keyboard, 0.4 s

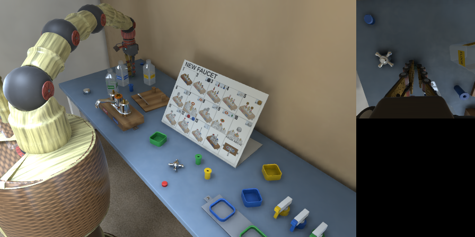R -266 779 1532, 0 100 0, 60 0 -80, 9. Base. Camera 809, 0 59 81, 100 0 0

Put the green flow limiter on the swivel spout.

> r50 s5 x9
